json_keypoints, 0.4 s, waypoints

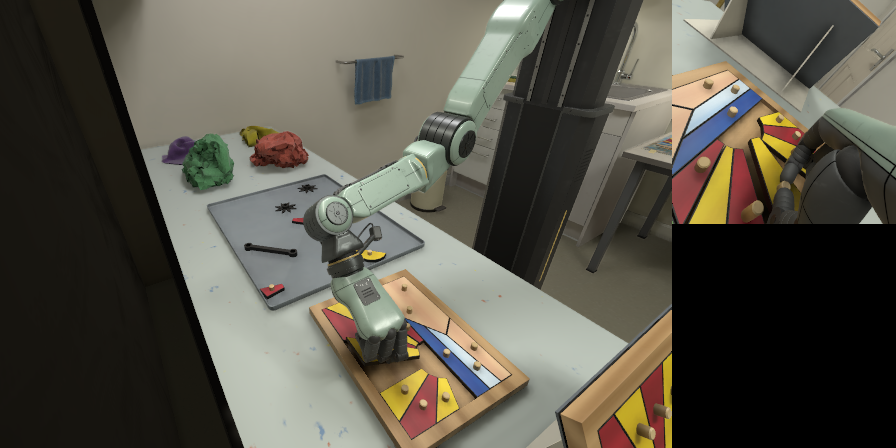R 665 233 34, 0 7 -100, -1 100 7, 0, tips 22 41 128, 25 67 130, 8 54 76, -13 52 67. Base. Camera 940 547 566, -44 -73 -53, -85 52 -2
{"arm": {"points": [665.1, 224.7, 153.5, 665.6, 222.9, 33.1, 665.3, 242.8, 34.4], "thumb": [21.9, 41.5, 128.1], "index": [24.6, 66.7, 130.5], "middle": [8.4, 53.7, 75.6], "ring": [-13.4, 52.2, 67.0]}, "base": [0.0, 0.0, 0.000]}

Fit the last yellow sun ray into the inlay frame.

{"arm": {"points": [665.5, 223.8, 143.7, 665.8, 222.0, 23.3, 665.5, 242.0, 24.6], "thumb": [23.0, 49.5, 124.6], "index": [25.6, 58.7, 125.5], "middle": [8.4, 53.7, 75.5], "ring": [-13.4, 52.3, 67.0]}}
